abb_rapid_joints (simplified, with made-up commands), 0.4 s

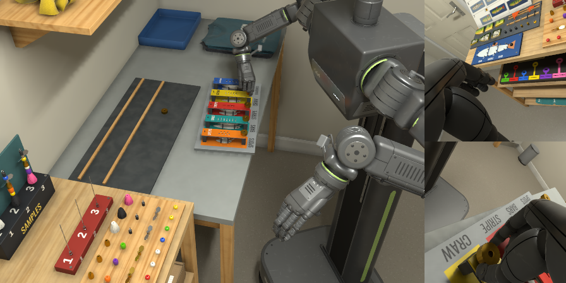R joints -57 55 30 94 105 -74 -117, 177 -465 885, 0 0 -100, 5 100 0, 13, tips 13 21 105, 13 57 106, 6 36 62, -8 34 56, -18 33 50. L joints 116 104 -101 136 -109 77 -137, 380 388 1194, 0 0 -100, -99 -17 0, 81, tips 13 10 103, 18 -89 104, 3 -90 105, -11 -90 102, -24 -88 86. Torso joints 861. Base. Camera 698 927 1963, -19 -72 -67, -96 27 -2
T_ROB_R: MoveAbsJ [-56.8,55.4,30.0,93.8,104.9,-74.2,-116.9], v10, fine, tool0;
T_ROB_R: g_MoveTo 12.6;
T_ROB_R: Set_thumb [12.7,21.4,104.5];
T_ROB_R: Set_index [12.6,56.9,105.7];
T_ROB_R: Set_middle [5.6,36.3,61.9];
T_ROB_R: Set_ring [-8.4,33.8,55.6];
T_ROB_R: Set_little [-17.9,32.8,49.8];
T_ROB_L: MoveAbsJ [116.2,104.0,-101.1,135.9,-109.0,77.0,-137.2], v10, fine, tool0;
T_ROB_L: g_MoveTo 80.6;
T_ROB_L: Set_thumb [12.7,10.4,103.3];
T_ROB_L: Set_index [17.7,-89.0,104.3];
T_ROB_L: Set_middle [3.3,-89.5,105.2];
T_ROB_L: Set_ring [-10.5,-90.1,102.1];
T_ROB_L: Set_little [-23.7,-87.9,85.7];
Set_torso [860.7];
Set_base [0.0,0.0,0.0];

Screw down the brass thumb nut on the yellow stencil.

T_ROB_R: MoveAbsJ [-60.7,49.2,34.9,96.5,106.6,-65.2,-103.7], v80, fine, tool0;
T_ROB_R: g_MoveTo 0.0;
T_ROB_R: Set_thumb [13.9,36.5,100.6];
T_ROB_R: Set_index [14.8,41.9,101.5];
T_ROB_R: Set_middle [5.6,36.3,58.9];
T_ROB_R: Set_ring [-8.4,33.8,52.6];
T_ROB_R: Set_little [-16.9,32.7,47.9];
